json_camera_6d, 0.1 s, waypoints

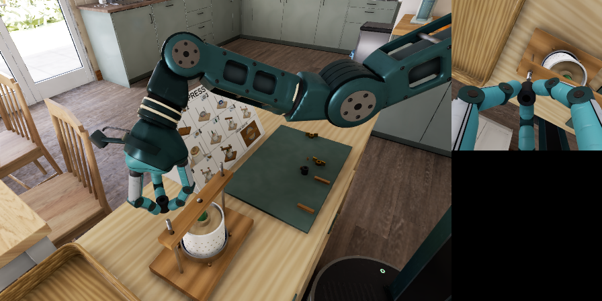R -112 91 461, -4 84 55, 59 -42 69, 16, tips 0 -16 151, 15 8 152, -14 8 152. Base. Camera 626, -3 -79 -61
{"arm": {"position": [-0.112, 0.091, 0.461], "rotation": [-0.805, -0.349, 0.480, 0.593, -0.420, 0.687], "gripper": 0.016, "thumb": [0.000, -0.016, 0.151], "index": [0.015, 0.008, 0.152], "middle": [-0.014, 0.008, 0.152]}, "base": [0.000, 0.000, 0.000]}

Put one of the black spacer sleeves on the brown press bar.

{"arm": {"position": [-0.111, 0.099, 0.467], "rotation": [-0.799, -0.354, 0.485, 0.599, -0.418, 0.683], "gripper": 0.001, "thumb": [0.000, -0.007, 0.147], "index": [0.002, 0.001, 0.145], "middle": [-0.002, 0.001, 0.145]}, "base": [0.000, 0.000, 0.000]}
